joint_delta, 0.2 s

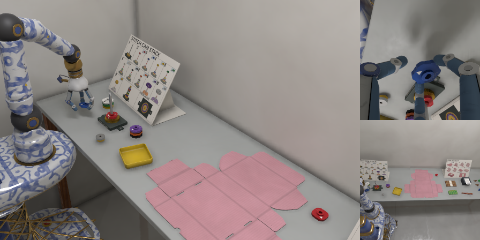R joints -3 -4 20 135 -1 46 24, 332 112 846, 6 -1 -100, 100 -1 6, 53, tips 0 -33 147, 31 17 147, -31 17 147. Torso joints 384. Base. Camera -276 -1291 1719, 54 64 -54, 77 -63 2

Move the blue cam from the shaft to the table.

R492567509502489461526485t500500500i486498496m514498496
